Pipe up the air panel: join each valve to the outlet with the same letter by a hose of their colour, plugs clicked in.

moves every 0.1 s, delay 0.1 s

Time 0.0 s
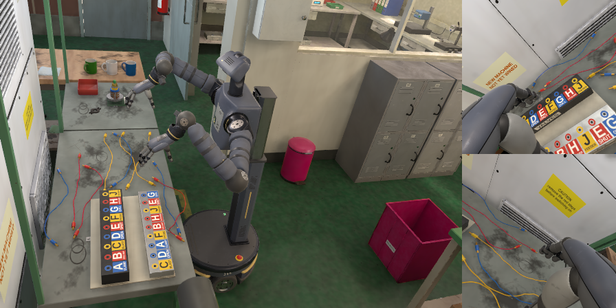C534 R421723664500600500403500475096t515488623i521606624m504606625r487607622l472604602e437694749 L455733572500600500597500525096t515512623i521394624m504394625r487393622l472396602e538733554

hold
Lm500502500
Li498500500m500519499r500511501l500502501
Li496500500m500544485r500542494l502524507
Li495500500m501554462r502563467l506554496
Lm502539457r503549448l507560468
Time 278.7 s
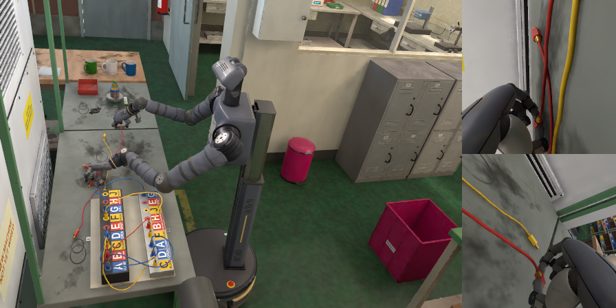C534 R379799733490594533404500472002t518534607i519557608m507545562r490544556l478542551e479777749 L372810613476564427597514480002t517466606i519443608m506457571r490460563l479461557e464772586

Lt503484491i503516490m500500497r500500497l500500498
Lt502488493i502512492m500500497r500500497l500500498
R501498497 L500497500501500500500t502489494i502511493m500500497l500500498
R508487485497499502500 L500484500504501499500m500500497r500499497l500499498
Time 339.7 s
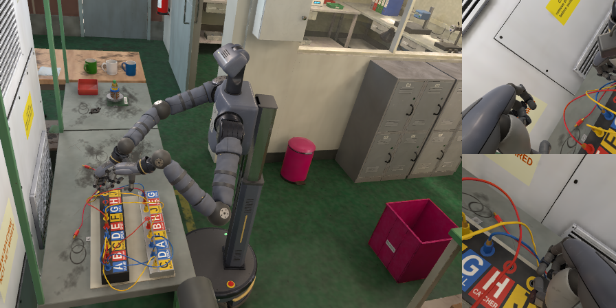C534 R398789583507598484409500458000t518536606i519554608m506543574r490540566l479539560e444731677 L422746541465592482593533484035t515488611i515419612m507456574r490460566l479461559e524757529

Rt500503500
Rt500504500i500498500
Rt500504500
Rt500504500
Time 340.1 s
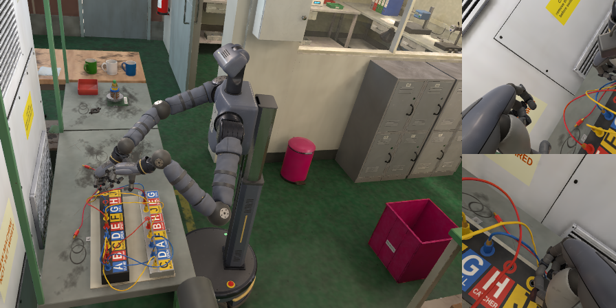C534 R398790583507598484409500458000t518539607i519552608m506543574r490540566l479539560e444731677 L422746541465592482593533484035t515488611i515419612m507456574r490460566l479461559e524757529

R500501500t500502498i500497498m500500499r500500499l500500499
R500502500t500502498i501496498m500500497r500500497l501500497
R500505501501500500500m500500497
R499507502501500499500m500500497r500500497l501500497
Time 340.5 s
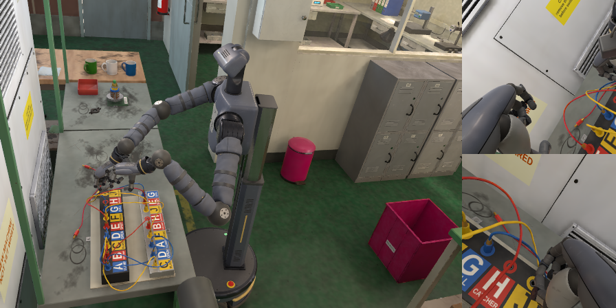C534 R398790583507598484409500458000t517540606i519551608m507544572r490540564l479539558e444732677 L422746541465592482593533484035t515488611i515419612m507456574r490460566l479461559e524757529

R499508502m500500497r500501498l500501498
R499508501501501499500r500501498
R500505501i500498499l500501499
R500502501500500500500
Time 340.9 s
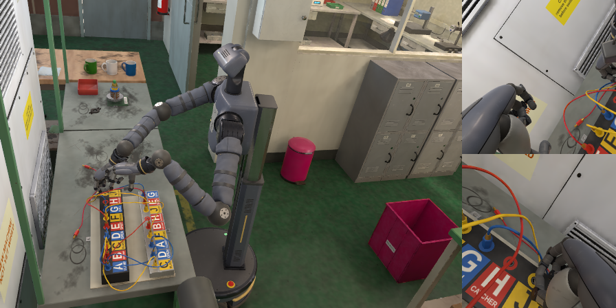C534 R398794584509599486409502459000t517540606i520551608m507544569r490541561l479540555e445733676 L422746541465592482593533484035t515488611i515419612m507456574r490460566l479461559e524757529

R500500500
Rt500502499
Ri500499499
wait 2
R501500499499500501500
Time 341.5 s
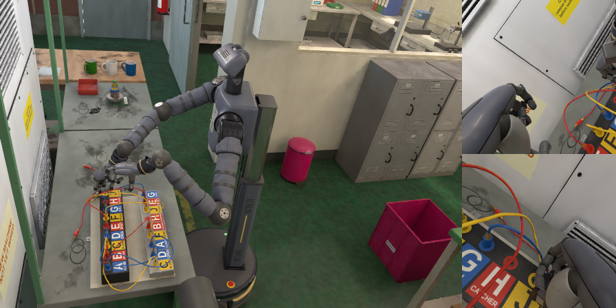C534 R398794584508599486409502459000t517540606i519551608m507544569r490541561l479540555e445733676 L422746541465592482593533484035t515488611i515419612m507456574r490460566l479461559e524757529

R502500499499499502500
hold
R500500500
hold
